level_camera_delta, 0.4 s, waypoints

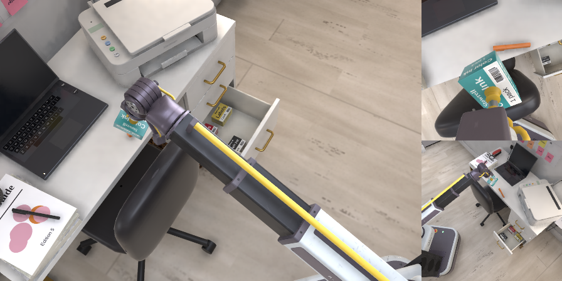R -263 942 607, -33 91 26, 62 0 78, 0. Camera 1852, -5 87 49, 100 6 0

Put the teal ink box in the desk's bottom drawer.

R627480571510541535500
